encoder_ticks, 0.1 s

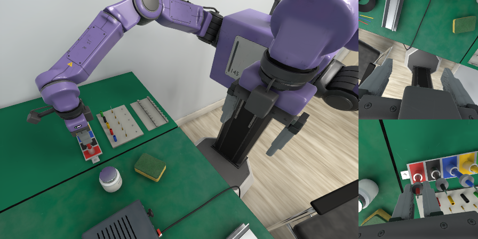R joints 116 17 26 58 124 77 1, 643 -263 97, 0 0 -100, -17 -99 0, 20. L joints 151 34 55 103 -9 -106 86, 431 137 340, 0 0 -100, 0 -100 0, 94. Torso joints 663. Base. Camera 692 182 600, -51 -44 -74, -71 70 7
3364,2239,2342,2712,3464,2919,2063,20,3763,2437,2676,3219,1942,840,3023,94,663,0,0,2048

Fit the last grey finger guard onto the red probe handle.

3365,2239,2342,2713,3464,2919,2063,35,3763,2437,2676,3219,1942,840,3023,94,663,0,0,2048
